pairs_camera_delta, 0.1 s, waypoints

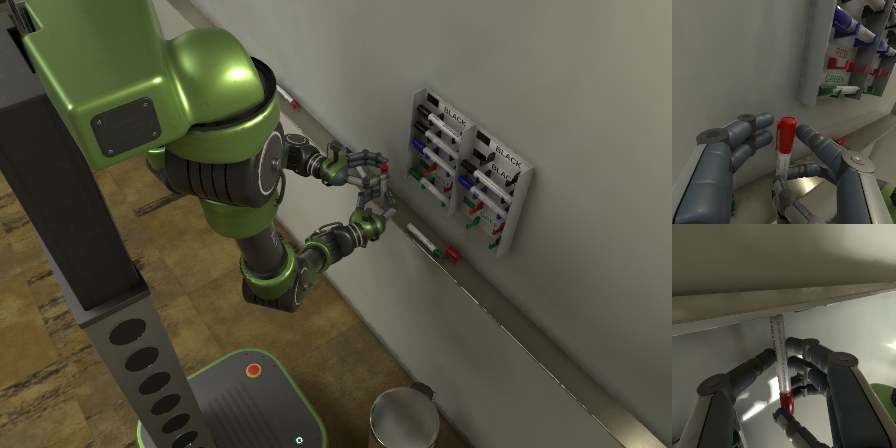R 115 -78 1537, 35 -69 64, -94 -25 24, 9, tips 0 -16 144, 12 9 146, -12 10 146. L 114 -135 1490, 100 -1 -2, -1 75 -67, 24, tips 0 22 146, 12 -20 147, -12 -19 147. Base. Camera 1153, -2 -66 -75

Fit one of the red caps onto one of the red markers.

R: position x=+1 y=+2 z=+1 rotation rx=-0.2 ry=-0.1 rz=+0.1 grip=-9 thumb thumb_x=+0 thumb_y=+17 thumb_z=-7 index index_x=+0 index_y=-13 index_z=-6 middle middle_x=+0 middle_y=-13 middle_z=-6 | L: position x=+0 y=-1 z=-1 rotation rx=+0.5 ry=-0.4 rz=+0.3 grip=+1 thumb thumb_x=+0 thumb_y=+0 thumb_z=+0 index index_x=+0 index_y=-1 index_z=+0 middle middle_x=+0 middle_y=-1 middle_z=+0 | base forward=+0 left=+0 turn_left=+0.0
